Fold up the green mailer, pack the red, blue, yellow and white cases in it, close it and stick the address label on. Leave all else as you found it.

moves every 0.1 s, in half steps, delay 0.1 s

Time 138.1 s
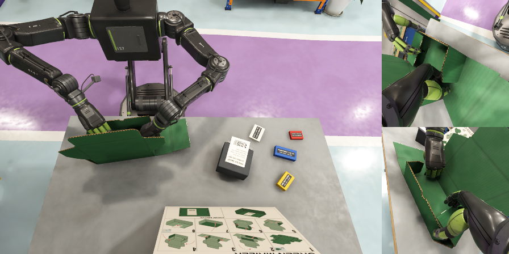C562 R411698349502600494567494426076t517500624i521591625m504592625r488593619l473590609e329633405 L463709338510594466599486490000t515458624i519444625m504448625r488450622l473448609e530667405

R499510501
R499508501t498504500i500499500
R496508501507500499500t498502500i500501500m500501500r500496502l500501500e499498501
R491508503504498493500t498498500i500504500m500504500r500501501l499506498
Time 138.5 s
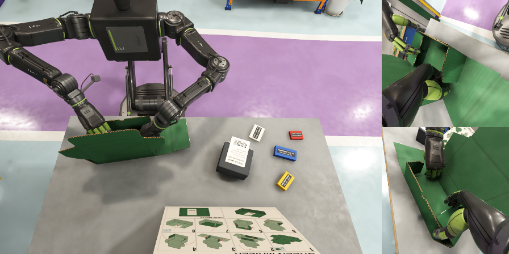C562 R411698350502600497567496426076t517501624i521592625m504592625r487594620l473590609e329633405 L463709338510594467599486490000t515458624i519444625m504448625r488450622l473448609e530667405

R489508506502498490500t498495500i500506500m500505500r500504501l499508497 Lt500475488
R487508504499498490500t498495500i500505500m500505500l500507497
R486508503499498490500t499494500i500505500m500505500r499504501l500505497
R484508504499496490500t500495500i500504500m500506500r499506501l500504498
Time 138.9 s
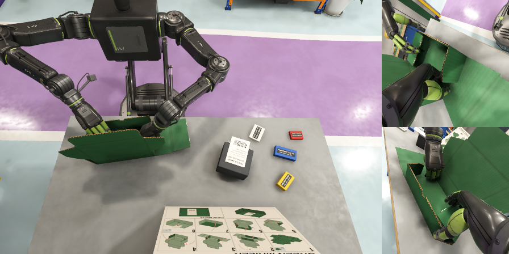C562 R409698350509599494568489428088t515495624i521599625m504598625r489599621l472598605e323636408 L463709338510594467599486490000t515458624i519444625m504448625r488450622l473448609e530667405

R484506504499494490500t500496499i500504499m500505500r498505501l500504498
R484506501499494490500t500498499r498504500
R486506497499486493500t500499500m500502500
R486504494500480497500i500501500
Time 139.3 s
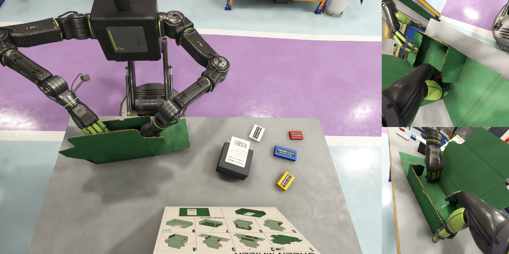C562 R406699351517598493571482432096t515490623i521603625m504605625r487607621l472602603e318641411 L463709338510594467599486490000t515458624i519444625m504448625r488450622l473448609e530667405

R483502491500478497500m500499500
R483502491501476499500t500501500i500499501m499496500r499497501l500499500
R485502490501474499500r500496501 Lt504473487m501507497
R487502487501474499500m499495500r500495501
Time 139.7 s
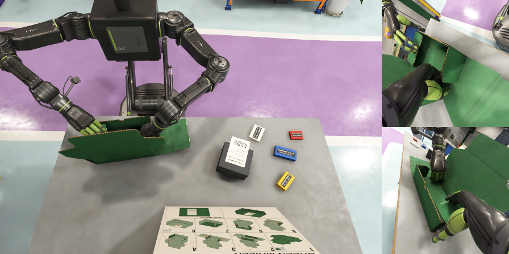C562 R403699350520598496581481444096t515491624i521604625m505606625r487608621l473602603e316647411 L463709338510594467598486490000t515458624i519444625m504448625r488450622l473448609e530667405

R487502487501474501500m500495501r500495500l500499501
R489502486501474501500t500502501i500498500m500497501r500494500
R493504487501478501500t500508502i500499500m500496501r500493500l500497502
R496504487500482503500t500515503i500496501m499494501e514502486
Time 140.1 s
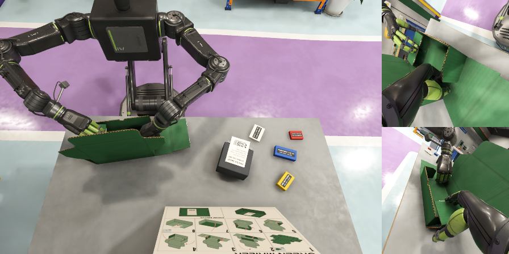C562 R401699348522598500590480462096t515492624i521601626m505606625r487604621l473601604e317653409 L463709338510594467599486490000t515458624i520444625m504448625r488450622l473448609e530667405

R497504486500484503500t500510501i499500500m499496500e517502483
R499504484500484503500t500503500i499501500m499498501
R499504484500486503500
R499504484500486503500t500499500i499500500m499498500
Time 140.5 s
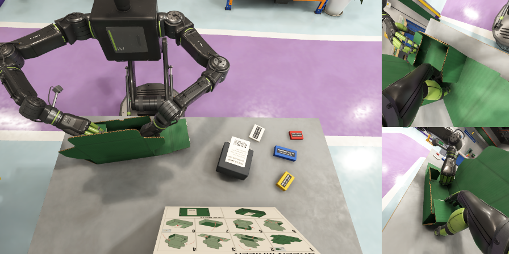C562 R401699345521598502595480475082t515504626i521599626m505603625r488600621l473599605e320655405 L463709338510594467598486490000t515458624i520444625m505448625r488450622l473448609e530667405

R500504486500486503500t500503500i500498501m500497500r500498501l500499500
R503504486500484503500t500504500i500497501
R503504486500484503500t500505500i500496501m499497500
R503504486500486500500t500506500i500495501m499496500r500498500l499499501
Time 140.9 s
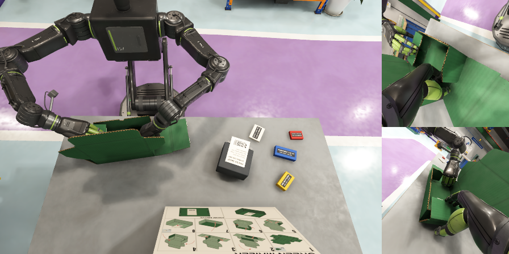C562 R401698343521598504597480486080t515505626i521599626m505601625r488598622l473597606e325656401 L463709338510594467598486490000t515458624i520444625m505448625r488450622l473448609e530667405

R503504486500486500500t500506500i499494501m499496500
R503504486499484501500t500507500i499493501m500495501r500497500l500498501
R506504486499484501500t501507499i499492500m500495500r500497500l500498501
R504504487499486501500t501506499i499493500m500495500r500497500l500498501
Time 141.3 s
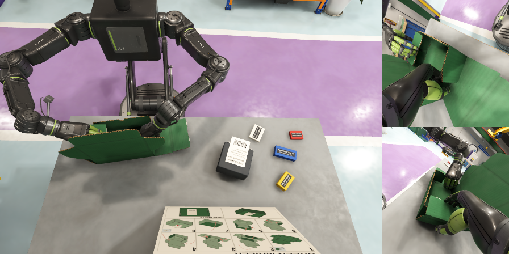C562 R402698340521598506598479498069t515512626i522596627m504598625r488596622l472596606e330658398 L463709338510594467598486490000t515458624i520444625m505448625r488450622l473448609e530667405

R503506486500486503500t500508499i499491500m500494500r500496500l500497501
R503504486500486503500t500512498i499487500m499491500r500494500l500494502
R503504492499492501500t500514497i499486499m499490500r500493500l500494502
R501504496t500516496i499486499m499489499r500494500l500494501
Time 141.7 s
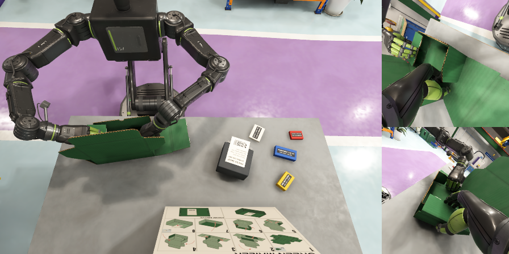C562 R402698338521597508597478510061t517516625i521592626m505593625r488591622l472592608e336659394 L463709338510594467598486490000t515458624i520444625m505448625r488450622l473448609e530667405

R500504497500500503500t499519496i500487499m500489499r500495500l500495500
Rt499521495i500486499m500487499r500494500l500496500
Rt499523495i500485499m500487499r500494500
Rt499524494i500485499m500486498r500493500l500498500
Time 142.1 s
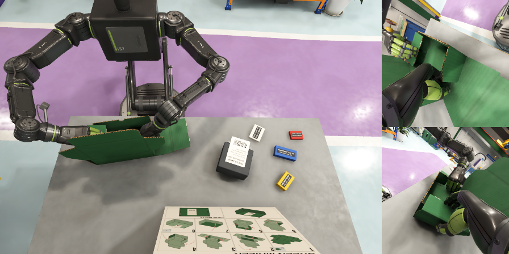C562 R403698338521597508597478511058t517517624i521588625m504592625r488588622l472585609e337659393 L463709338510594467599486490000t515458624i520444625m505448625r488450622l473448609e530667405

Rt499522495m500486498
Rt499518497i500488500m500487499
Rt498515497i500491500m500488498
R503506497499500504500t499522495i500487500m500487498
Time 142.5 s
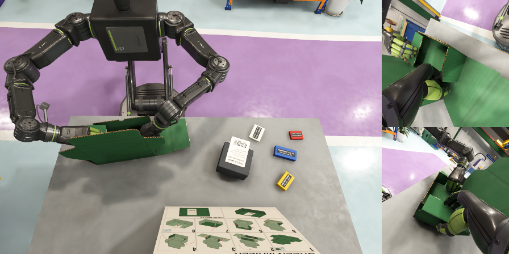C562 R403698338522597508597478511057t517517624i521586625m504591626r488586622l472583609e337659393 L463709338510594467599486490000t515458624i520444625m505448625r488450622l473448609e530667405

R509510497496498507500t499524495m500486498
R514512497493498507500t499526494i499486500e507488496
R518516496494498508500r499497500e510492496
R517518495496498507500e511498494
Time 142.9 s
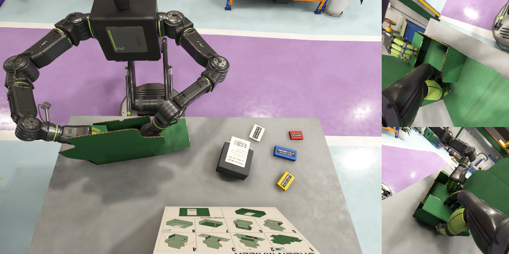C562 R404699338519598505597480513056t518517624i521585625m505590626r488584622l472583609e337658393 L463709338510594467598486490000t516458624i519444625m505448625r488450622l473448609e530667405

R511520494497500506500t498526494r500498500
R510522496498500507500t498526494i500485499m500486498r500496500l500499500
R514516497497498506500i500488498m500491499l500491500
R516518499497498506500t499511498i500491499m500494500r500497500
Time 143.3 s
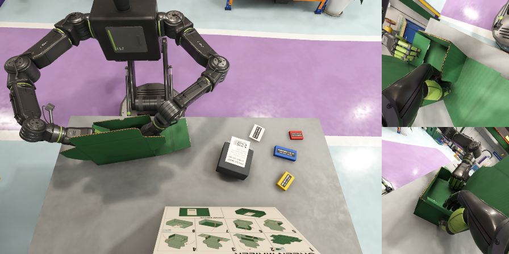C562 R404702336514599504598485514031t516529622i521575625m505576624r487581622l473582609e339658392 L464709338510594467598486490000t516458624i520445624m505449625r488450622l473448609e530667405

R513520499498500507500t499508499i500496499m500497500r500498500
R511524497500500508500t499508499m500500501r500498500
R510526496500500508500t499507499i500499500r500498500
R509524497498500507500t500507498i500500501
